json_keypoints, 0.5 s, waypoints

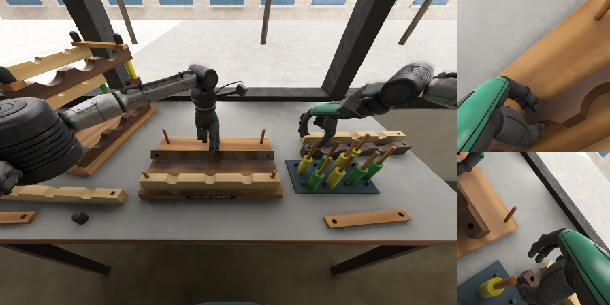R 567 -248 874, 0 0 -100, 90 43 0, 43, tips 15 17 124, 24 76 125, 6 76 125, -10 41 66, -22 39 59. L 574 49 813, -65 1 -76, -76 1 65, 14, tips 15 -32 124, 24 -61 125, 6 -62 125, -10 -42 56, -22 -41 51. Base. Head 0 30. Camera 202 0 1184, 70 0 -71, 0 -100 0
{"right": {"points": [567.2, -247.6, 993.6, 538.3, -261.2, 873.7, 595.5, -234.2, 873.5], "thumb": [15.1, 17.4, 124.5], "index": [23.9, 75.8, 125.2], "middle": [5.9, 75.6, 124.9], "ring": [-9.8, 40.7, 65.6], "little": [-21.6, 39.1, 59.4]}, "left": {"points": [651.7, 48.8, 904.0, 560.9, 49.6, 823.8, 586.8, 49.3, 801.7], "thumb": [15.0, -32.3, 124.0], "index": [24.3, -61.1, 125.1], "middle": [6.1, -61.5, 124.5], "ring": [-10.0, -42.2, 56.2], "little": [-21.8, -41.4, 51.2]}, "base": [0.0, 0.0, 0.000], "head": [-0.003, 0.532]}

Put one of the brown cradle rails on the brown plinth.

{"right": {"points": [567.2, -247.8, 993.4, 538.3, -261.5, 873.5, 595.5, -234.4, 873.3], "thumb": [15.1, 17.2, 123.7], "middle": [5.8, 75.5, 124.9], "ring": [-9.8, 40.8, 65.7], "little": [-21.4, 39.1, 59.4]}, "left": {"points": [652.9, 48.7, 901.9, 566.7, 49.4, 817.7, 581.8, 49.3, 804.6], "thumb": [17.8, -55.0, 115.2], "index": [21.4, -49.0, 120.6], "middle": [5.5, -51.4, 120.1], "ring": [-10.5, -41.6, 56.8], "little": [-21.0, -40.6, 51.7]}, "base": [0.0, -0.1, 0.000], "head": [-0.004, 0.531]}
